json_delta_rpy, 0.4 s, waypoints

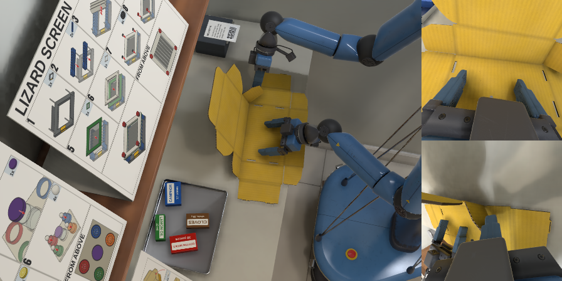R 562 -151 929, 8 51 -86, 13 -86 -50, 0. L 494 27 901, 83 -1 -55, -1 -100 0, 94. Base. Camera 428 880 2506, 13 -44 -89, -97 -23 -3

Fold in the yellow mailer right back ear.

{"right": {"position": {"x": -19.9, "y": 45.4, "z": 6.8}, "rotation": {"roll": -1.0, "pitch": -2.6, "yaw": -0.1}}, "left": {"position": {"x": -1.1, "y": 2.6, "z": -10.5}, "rotation": {"roll": -0.1, "pitch": 1.5, "yaw": 0.2}}, "base": {"forward": -0.1, "left": 0.0, "turn_left": 0.0}}
